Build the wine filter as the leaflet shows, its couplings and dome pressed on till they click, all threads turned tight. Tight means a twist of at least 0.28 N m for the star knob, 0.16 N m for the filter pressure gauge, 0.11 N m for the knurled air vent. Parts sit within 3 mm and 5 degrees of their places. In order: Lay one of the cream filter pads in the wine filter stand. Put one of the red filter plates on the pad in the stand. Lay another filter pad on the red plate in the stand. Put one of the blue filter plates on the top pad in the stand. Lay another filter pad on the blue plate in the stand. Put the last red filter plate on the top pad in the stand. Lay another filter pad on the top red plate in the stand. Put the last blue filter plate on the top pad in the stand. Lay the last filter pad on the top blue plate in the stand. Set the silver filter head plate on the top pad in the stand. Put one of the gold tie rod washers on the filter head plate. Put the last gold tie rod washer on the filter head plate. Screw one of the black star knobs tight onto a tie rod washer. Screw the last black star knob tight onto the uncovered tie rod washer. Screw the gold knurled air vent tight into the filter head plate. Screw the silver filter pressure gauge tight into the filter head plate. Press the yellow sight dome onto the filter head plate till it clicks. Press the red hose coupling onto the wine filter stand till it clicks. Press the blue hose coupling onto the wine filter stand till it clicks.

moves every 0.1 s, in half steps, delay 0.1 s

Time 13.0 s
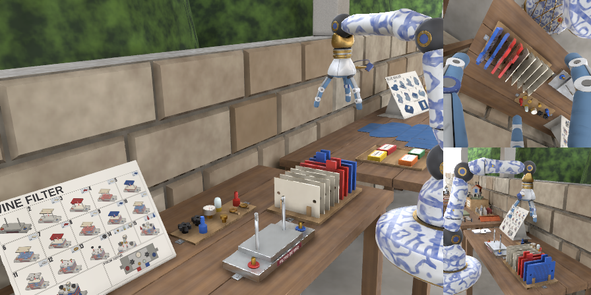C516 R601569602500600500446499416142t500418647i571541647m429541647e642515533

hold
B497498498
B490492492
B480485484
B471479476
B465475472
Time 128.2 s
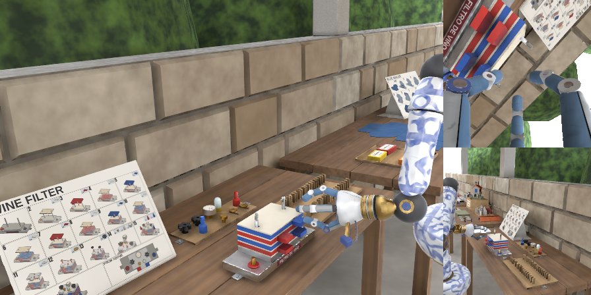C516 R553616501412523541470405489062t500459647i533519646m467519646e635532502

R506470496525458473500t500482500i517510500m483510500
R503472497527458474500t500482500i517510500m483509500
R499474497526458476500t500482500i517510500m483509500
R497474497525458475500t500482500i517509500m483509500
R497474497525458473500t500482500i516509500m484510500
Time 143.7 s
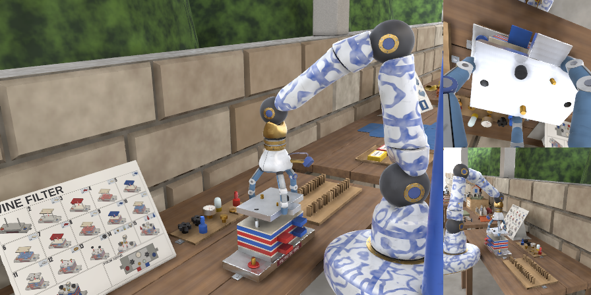C516 R536620522501600500421501439125t500430648i562536647m440535647e597514490

hold
hold
R502506501
R502518501
R500526500
R501526498t501545497i435465485m563469485
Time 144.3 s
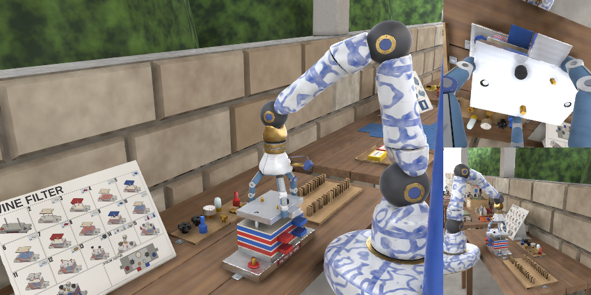C516 R536623522501600500421501439125t500430648i562536647m440535647e594515490

R501522498
R500514500
R500504500
hold
hold
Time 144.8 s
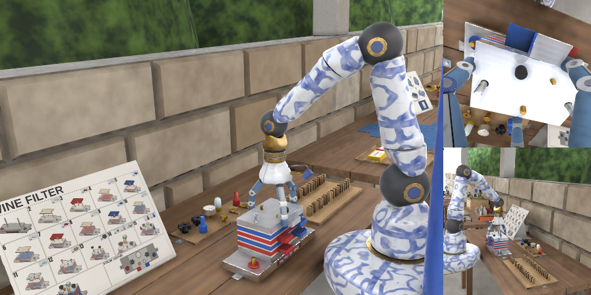C516 R536628522501600500421501439125t500430648i562536647m440535647e591515490

R500502500500500500500t501534500i449473494m549475494
Rt500511502i482491503m517492502
Rt500499500i501500500m499500500
R502502501t500499500i501500500m499501500
Rt500499500i501501500m499501500
Rt500499500i501501501m499501501
Rt500494500i504502501m496502501
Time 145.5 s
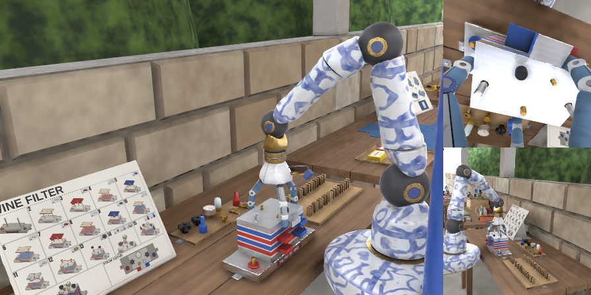C516 R536628522501600500421501439133t500427648i566538647m436537647e591515490

Rt500493499i505503500m494503500
Rt500495499m496502499
Ri500500499
R500498500i498499500
R500490500
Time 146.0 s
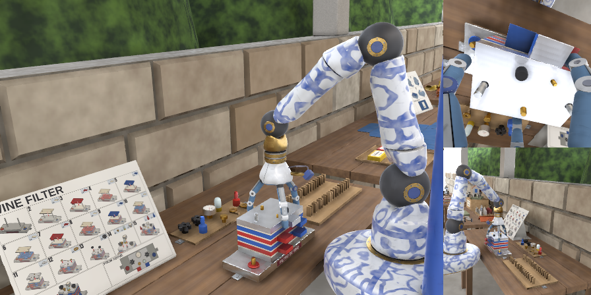C516 R536628522501600500421501439142t500421647i568540647m432539647e591515490

R500478500
R500462500
R500454500
R500466500
hold
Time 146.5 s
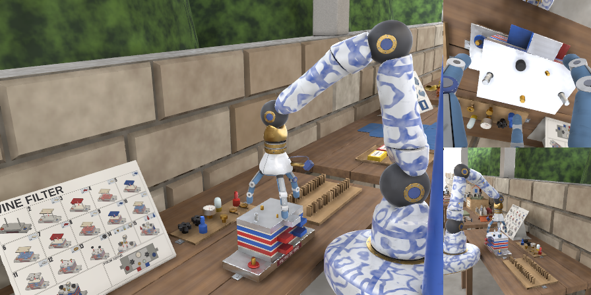C516 R536620522501600500421500439142t500420647i568540647m432539647e597514490

hold
hold
hold
R496488509500502500500t500503500i498498500m502499500
R490478520500508500500t500509500i493496500m507496500
R482476540502524501500t500512500i490494500m510494500
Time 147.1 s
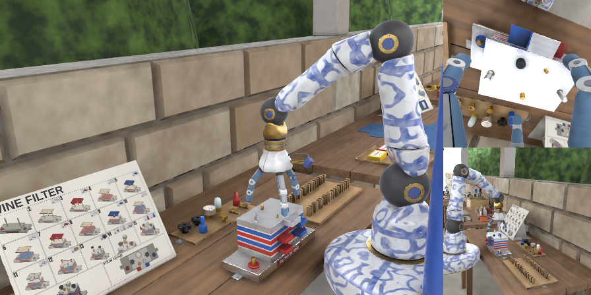C516 R535617524501600500420501441136t500424647i565538647m435538647e597514491

R476480555502544501500t500510500i490494500m510494500
R471490564500568500500t500507500i491495500m510494500
R470498566500588500500t500505500i490494500m510494500
R470506566502598501500t500505500i490494500m510494500
R472508566502600501500t500506500i490494500m510494500e434522509
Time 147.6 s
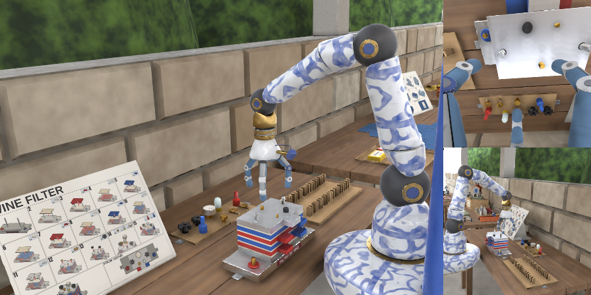C516 R528615538501600500400501491106t500437647i552530647m449529647e584517493

R473514565501600503500t500507500i490494500m510494500e432526508
R471518564501600503500t500508500i490494500m510494500
R473520565502600501500t500509500i490494500m510494500
R474520563502600501500t500509500i489494500m511494500
R472522562504600501500t500509500i489494500m511494500
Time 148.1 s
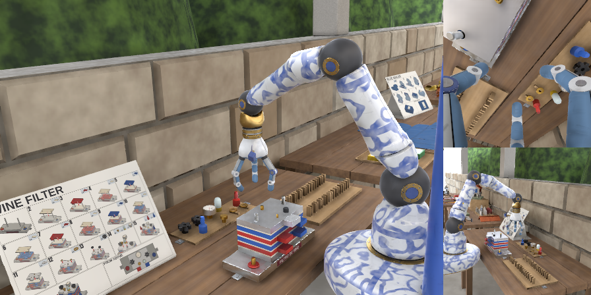C516 R521619555501600499431501572075t500448647i537521647m463521647e566526497

R472524562504600501500t500510500i489494500m511494500
R472524562501600503500t500512500i490494500m509495500
R472524562501600503500t500512500i495497500m505497500e439556526
R472524562502600501500t500513500i496498500m503498500
R471526559502594501500t500503499i497498499m502499499
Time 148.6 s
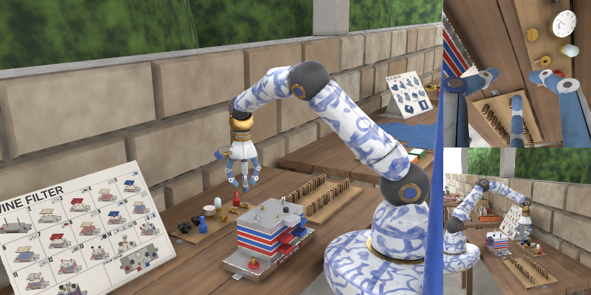C516 R513625571501600499514500599044t500465647i524514647m476514647e549540504

R473532558501580503500t500510496i485491493m515491493
R475534554501560503500t500503500i500500499m501500500
R480536540502536501500t500503501i503502501
R489532524502516501500t500501502
R496520511t500509496i489494495m511493494
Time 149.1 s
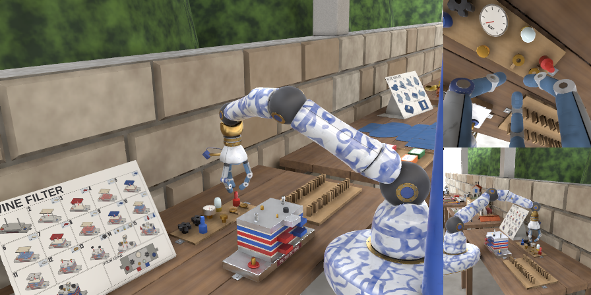C516 R507635584501600500565500576035t500473647i521512646m479512646e542553514

R499506504t500501500i501501500m498501500
hold
Ri507504503
hold
hold
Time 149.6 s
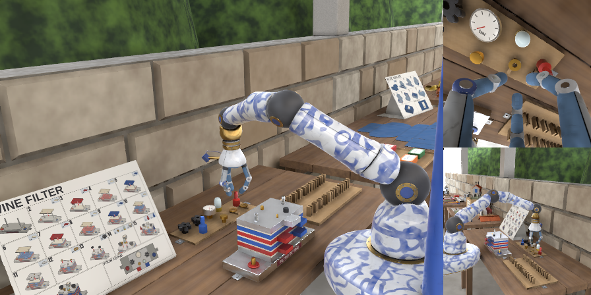C516 R507636584500600500565500576036t500474646i522513646m478513646e542554514

R497514497
R495530496
R493546495
R494554498
R496556499
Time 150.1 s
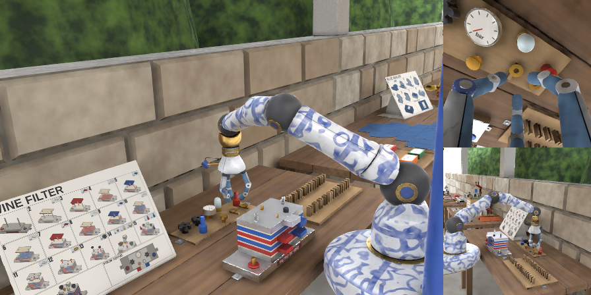C516 R505646584500600500565500576036t500474647i522513646m477513646e540557515

R500552500
R500540500e489520500
R500526500e492516499
R500512500
hold
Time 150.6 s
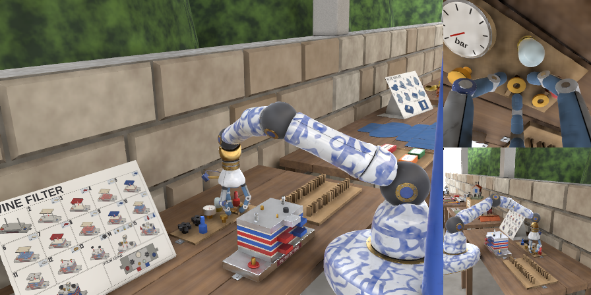C516 R505653584500600500564500576036t500474646i522513646m477513646e538561515

hold
Rt500504500i496498500m504498500
R501502498500500500500
Rt500505500
Rt500505500i496497500m504498500
Rm503498500
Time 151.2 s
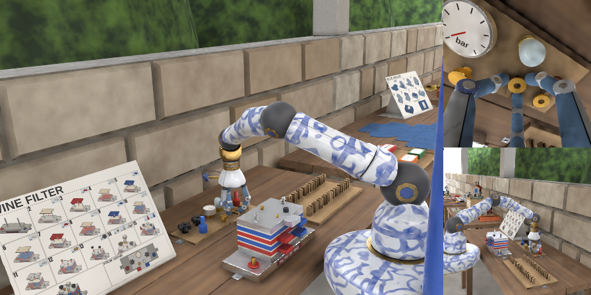C516 R505653583500600500565500576026t500479647i518510646m482511646e538561515

Rt500501500i499499500m501499500
Rt500503499i495497498m504497498
Rt500507497i491495496m508495496
Rt500508496i490494495m510494495
hold
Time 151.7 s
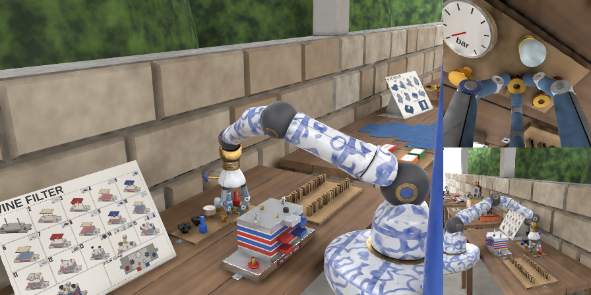C516 R505653583500600500565500576022t500481646i516509646m483510646e538561515

R502494501
R501478498i491496496
R510456487i491497496
R524434466
R541424445
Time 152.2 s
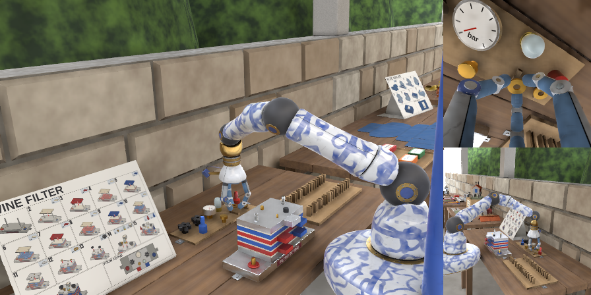C516 R507645580500600500565500576022t500481645i516509646m483510646e540555511

R552420426
R559424415e549416418
R562426412
R563428411
R565430409
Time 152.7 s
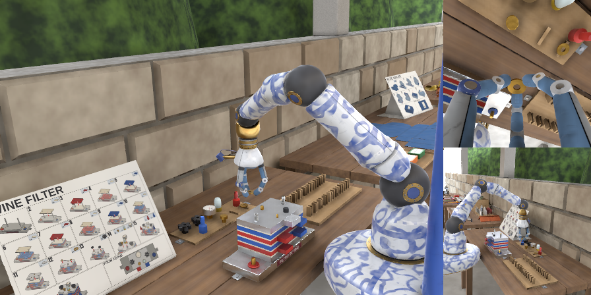C516 R524624558499600501565500576022t500481645i516509646m483510646e555532491

R566434408
R567440406e619436443
R565462409e621448459
R560492418e612462481
R544518438
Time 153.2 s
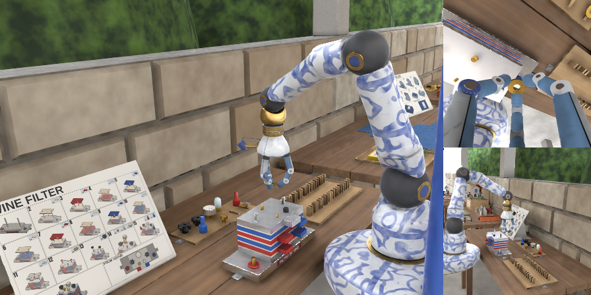C516 R539614537499600501565500576022t500481645i516509646m483510646e586517480

R525530464
R510524485
R504512495
hold
hold
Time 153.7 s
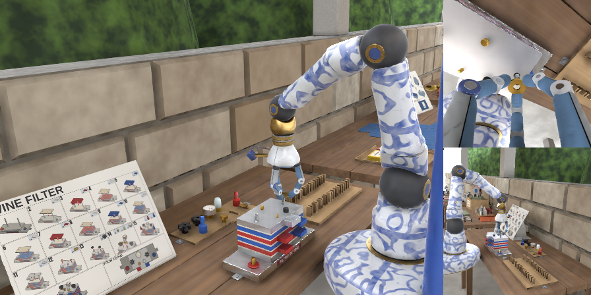C516 R542619532500600500565500576022t500481645i516509646m483510646e589516479

hold
R499500502
R497502503
hold
hold
hold
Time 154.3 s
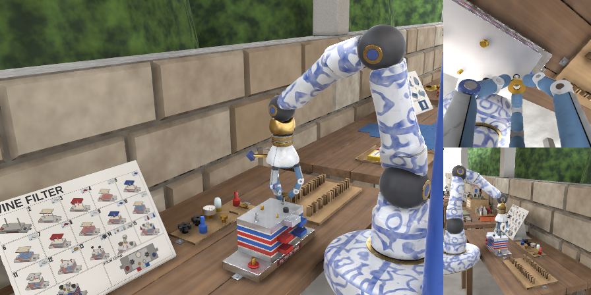C516 R542619532500600500565500576022t500481645i516509646m483510646e588516479

R500500500
R500502500
R500504500
R500504500
R500506500
hold
R500502500
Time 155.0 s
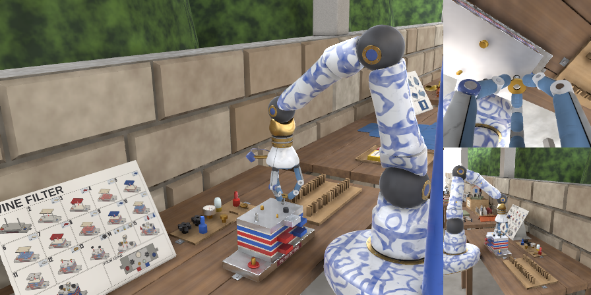C516 R542621532500600500565500576022t500481645i516509646m483510646e587517479

hold
hold
R500506500
R500510500t500506498i491498496m510494495
R500512500
R500510500
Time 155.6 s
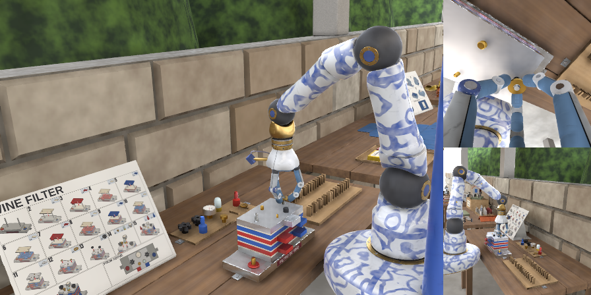C516 R542623532500600500565500576022t500481646i515509646m483509646e586517479

R500506500
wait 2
Rt500504498i493497497m508496496
Rt500502499i498499499m503499499
Rt500499500i501500500m499500500
Rt500499500i501501500m499501500
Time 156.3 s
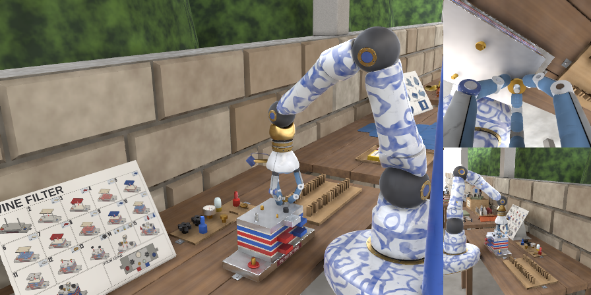C516 R542623532500600500565500576024t500480646i516510646m482510646e585517479

Rt500498500i501501500m498501500
Rt500498500i502502500m498501500
Rt500494500i506504500m495503500
Rt500494500i506503500
Ri505503500
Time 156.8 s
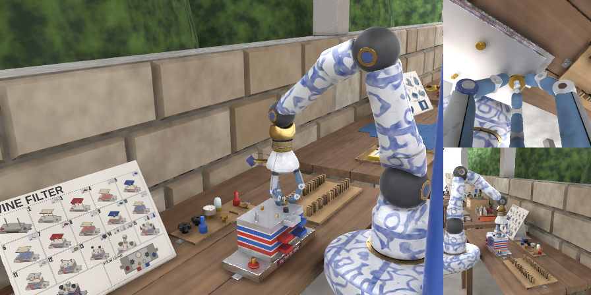C516 R542623532500600500565500576033t500475646i520512646m478512646e585517479

Ri503501501
R500498500t500499501
R500486500
R499470502i501500500
R496452511
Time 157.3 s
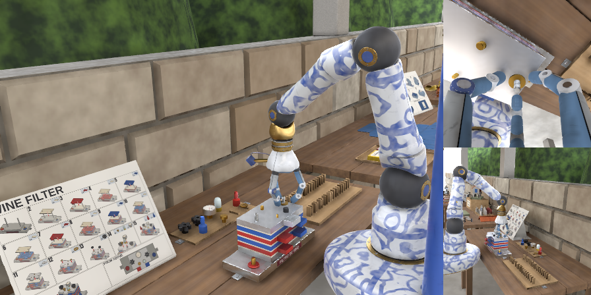C516 R541621532500600500565500576040t500472647i524514647m476513646e587517479

R491444524
R479456550500504500500e464508505
R470476572500508500500e419522509
R461502590501512498500
R455522605500518500500
